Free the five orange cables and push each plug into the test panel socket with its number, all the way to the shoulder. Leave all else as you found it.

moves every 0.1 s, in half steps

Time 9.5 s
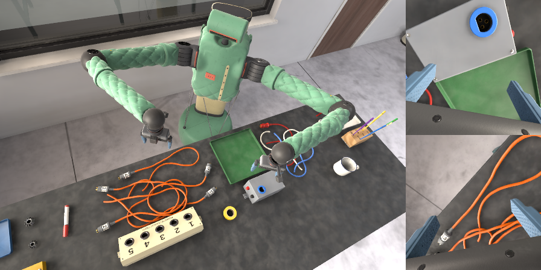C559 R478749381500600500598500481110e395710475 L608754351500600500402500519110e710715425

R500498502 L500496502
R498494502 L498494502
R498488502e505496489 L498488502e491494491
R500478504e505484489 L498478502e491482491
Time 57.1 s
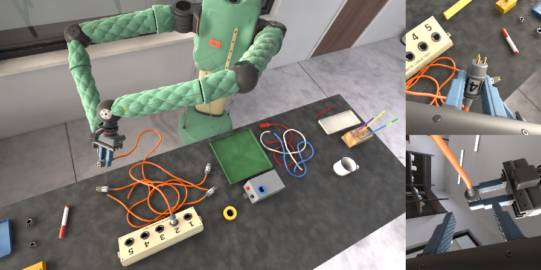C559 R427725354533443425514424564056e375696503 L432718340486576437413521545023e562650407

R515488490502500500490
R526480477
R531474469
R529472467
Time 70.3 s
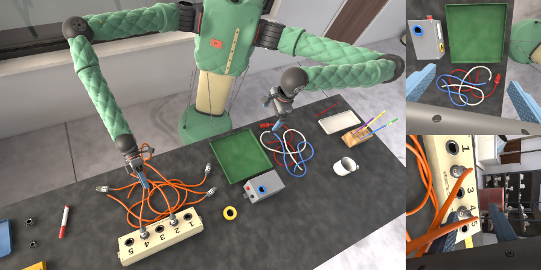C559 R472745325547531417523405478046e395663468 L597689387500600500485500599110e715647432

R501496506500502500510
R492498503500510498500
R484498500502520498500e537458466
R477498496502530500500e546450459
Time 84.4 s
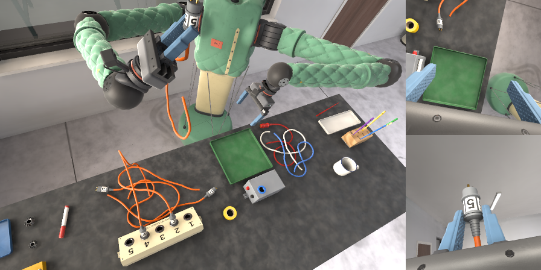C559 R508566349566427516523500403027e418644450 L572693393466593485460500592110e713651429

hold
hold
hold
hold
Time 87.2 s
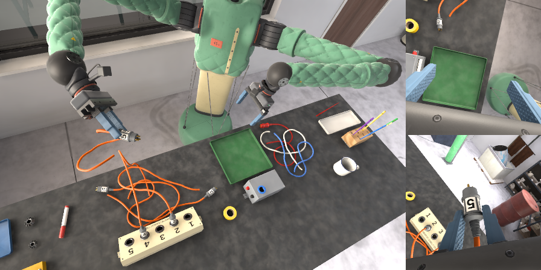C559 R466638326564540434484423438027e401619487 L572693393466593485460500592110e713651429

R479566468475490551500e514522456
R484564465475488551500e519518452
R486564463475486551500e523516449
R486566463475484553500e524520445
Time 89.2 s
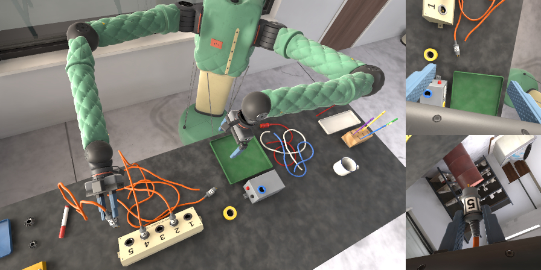C559 R451703287528528408593467518027e401666459 L547688352478597492469500595110e676642407

R501556490481492510500e513586470 L456488428501506494500
R505568489485490514500 L453486418501506492500
R505572493492488517500 L453486418501506492500
R508570499496488521500 L458486428501504494500e394510469
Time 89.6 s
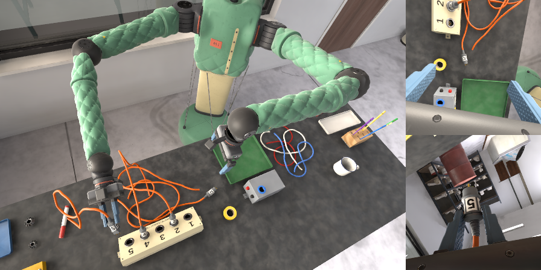C559 R450719284533521408593479528027e402679456 L536685335483598496474500596110e657642400

R506564503500488522500 L468486441500504496500e405508476
R509568505502488522500 L478486458500504496500e422512480
R506562501500490518500 L487490473e438514482
R508566501500492516500 L495494486e457510488
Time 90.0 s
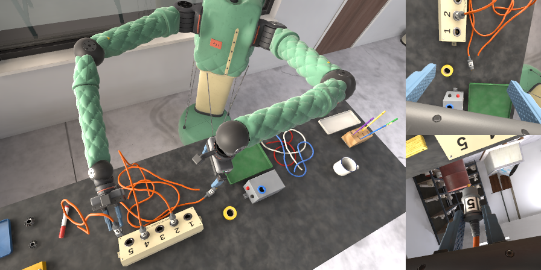C559 R451733283537526411593493537027e407675452 L530684324486599497476499597110e644641397

R508562499501494514500 L500498496e471512491
R508552499501496510500
R508548499501498506500
R508540499
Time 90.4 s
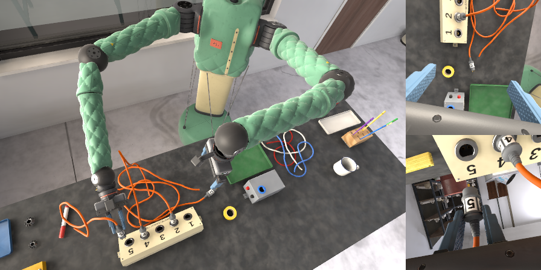C559 R452746282539529412592499540027e410679448 L530684323486599497476500597110e644641397

R508538499500500502500 L502496502
R506536499 L502496502
R508532499
R506524501
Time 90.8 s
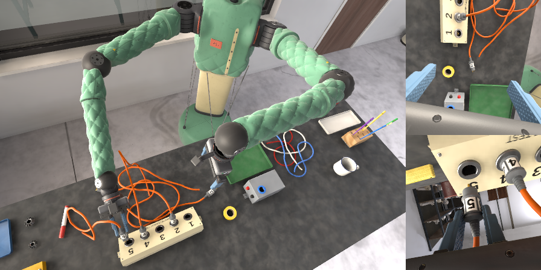C559 R453754281539529413591500540027e412685446 L530684323486599497476500597110e643641397

R506518501
R506516503
R506508503
R504502504
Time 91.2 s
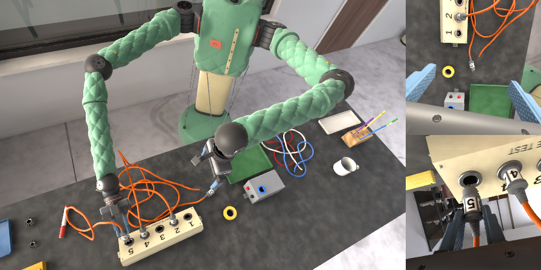C559 R453758281539529413592500540027e413689445 L530684323486599497476500597110e643641397

hold
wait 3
L504496502
L506496501
hold
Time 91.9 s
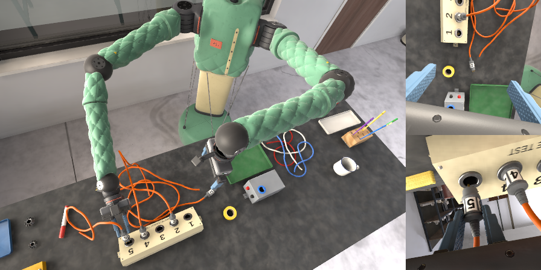C559 R453758281539529413592500540027e413689445 L530684323486599497476500597110e644641397

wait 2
R504500504
R508508503498498504500
R512514501
R512516497
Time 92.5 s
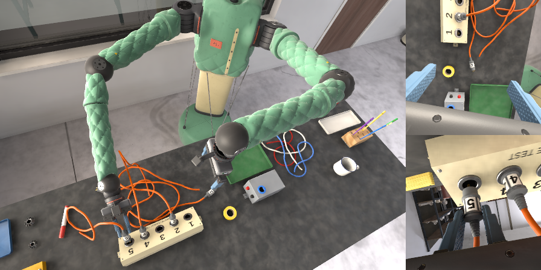C559 R454760281539529413591501541027e414690444 L530684323486599497476500597110e644641397

R510516495500500502500
R507516493
R507514493
R508514495
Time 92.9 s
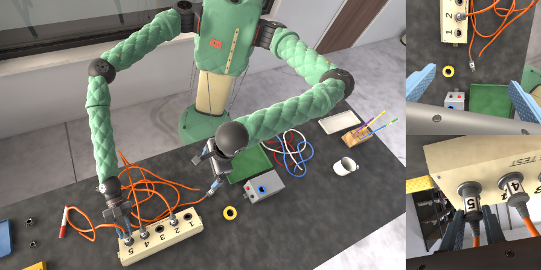C559 R455762279539529413591502542027e416692443 L530683324486599497476500597110e643641397

R509518491
R511520489
R513520489
R513520489
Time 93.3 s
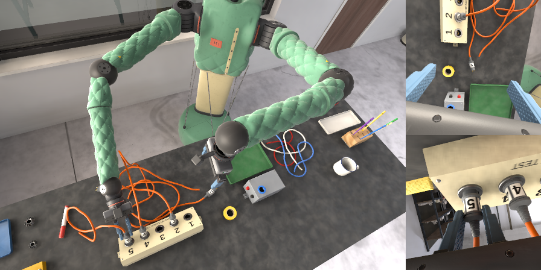C559 R455763279539529413591502541027e418693441 L530683324486599497476500597110e643642397

R513518489
R513520489
R513520489
hold
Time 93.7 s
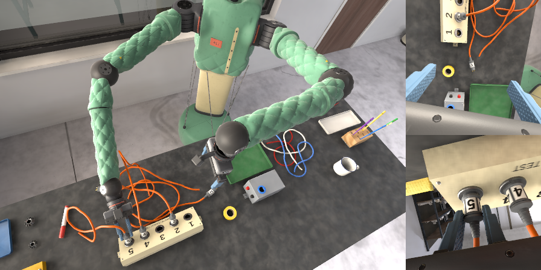C559 R456764278539528412591502541028e419694441 L530683324486599497476500597110e643642397

R511516493
hold
hold
R513516491
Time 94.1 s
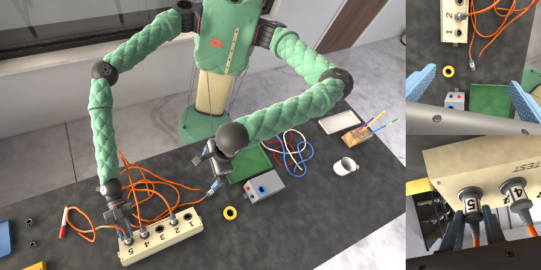C559 R456764278539528412591502541027e419694441 L530684323486599497476500597110e643642397

R515518490
R515522488
R515524486
R515520488
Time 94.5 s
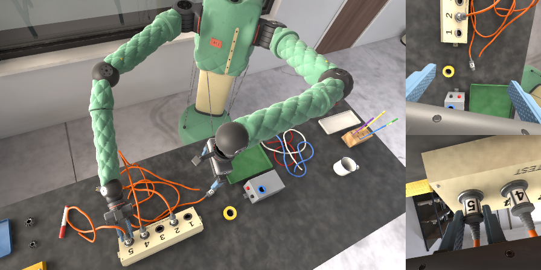C559 R456765277539528412591502541028e420695440 L530683323486599497476500597110e643642397

R515518490
R515520488
hold
R513520491
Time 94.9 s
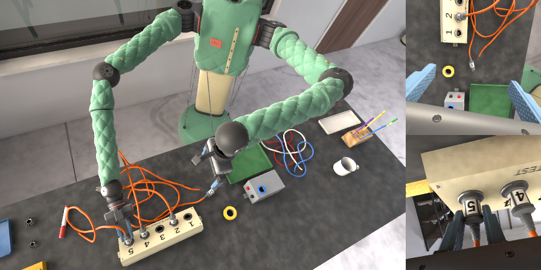C559 R456765277539528412591502541028e420695440 L530683324486599497476500597110e643642396

hold
hold
hold
R510504499
R507494507
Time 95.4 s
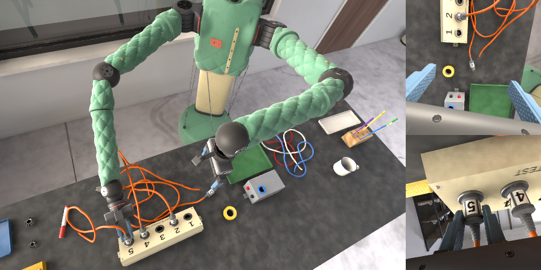C559 R456765277539528412591502541027e420695440 L530683323486599497476500597110e643642397

R507490507
R507490507 L505492508
hold
hold
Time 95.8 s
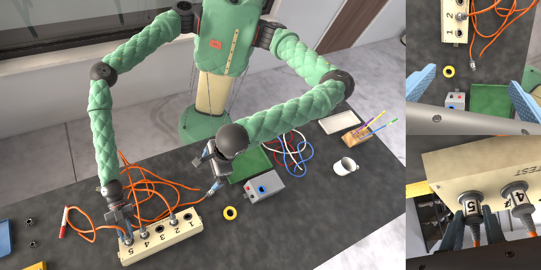C559 R456765277539530413591502541027e418694441 L530684323486599497476500597110e644641397

R507494505500500498519
R508496503
hold
hold
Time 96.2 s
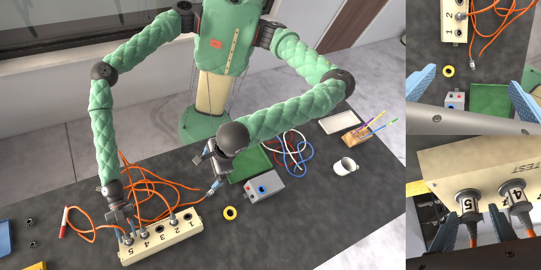C559 R457764277539530413591502541046e419694441 L531683324486599497476500597110e644641397

hold
R501500506
R496494521
R490486535500500502500
